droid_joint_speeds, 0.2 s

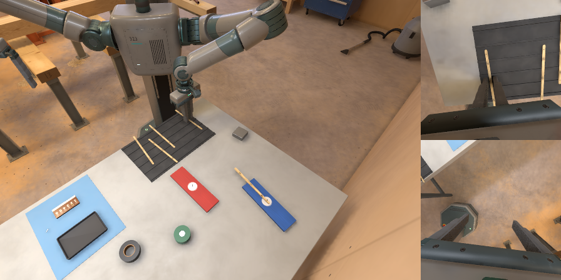R joints -4 119 22 113 -56 93 -149, 420 -459 1087, 0 0 -100, 0 -100 0, 128. L joints 122 36 -124 136 -81 63 132, 419 166 864, 0 0 -100, 67 -74 0, 15. Torso joints 579. Base. Camera 1165 210 1608, -63 5 -77, 8 100 0

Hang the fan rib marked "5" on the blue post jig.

[0.00, 0.00, 0.00, 0.00, 0.00, 0.00, 0.00, 0.00, 0.00, -0.02, 0.00, 0.00, 0.01, 0.00, 0.01, 0.91, 0.000, 0.000, 0.000, 0.00]
